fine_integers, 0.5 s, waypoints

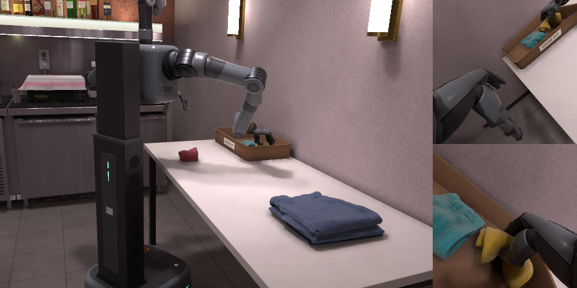R 576 -346 847, 27 -16 -95, 82 -48 32, 18, tips 12 31 122, 25 64 124, 6 67 124, -14 63 122. L 493 223 988, 0 1 -100, -82 57 0, 96, tips 17 13 122, 29 -106 123, 6 -107 125, -18 -107 121. Base. Camera -1183 -1324 1367, 78 58 -25, 60 -80 4
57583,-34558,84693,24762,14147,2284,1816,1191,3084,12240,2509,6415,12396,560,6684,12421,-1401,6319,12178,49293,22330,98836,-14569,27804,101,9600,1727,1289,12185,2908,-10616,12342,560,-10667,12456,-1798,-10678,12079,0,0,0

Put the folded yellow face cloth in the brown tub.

55389,-33208,83909,26197,14802,1110,308,1855,4799,11735,2412,5455,12094,560,6125,12226,-1406,6074,12118,49298,22328,98835,-14549,27797,125,9600,1728,1273,12236,2953,-10608,12347,560,-10642,12454,-1775,-10606,12126,2,0,1
